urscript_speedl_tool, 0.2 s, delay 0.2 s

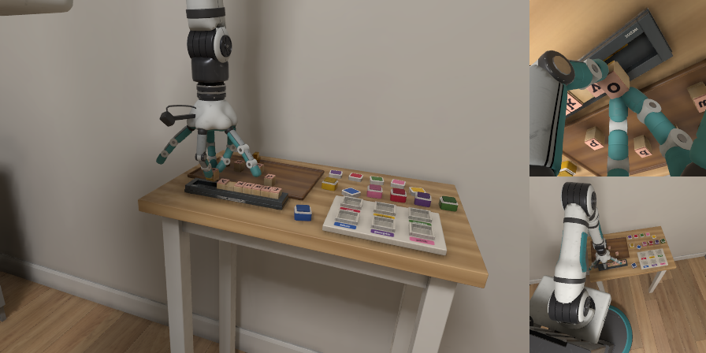R -99 267 748, 3 100 0, 33 -1 95, 18, tips 0 -27 148, 112 -36 129, 7 10 147, -6 10 147, -112 -36 129. Base. Camera 328, 2 36 93, 100 -4 0

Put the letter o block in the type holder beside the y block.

speedl(in_tool([-0.002, -0.004, 0.001, 0.00, 0.00, -0.01]), a=5)
rq_move(250)
set_thumb([0.000, 0.000, 0.000])
set_index([0.000, 0.000, 0.000])
set_middle([0.000, 0.000, 0.000])
set_ring([0.000, 0.000, 0.000])
set_little([0.000, 0.000, 0.000])
set_base([0.000, 0.000, 0.00])
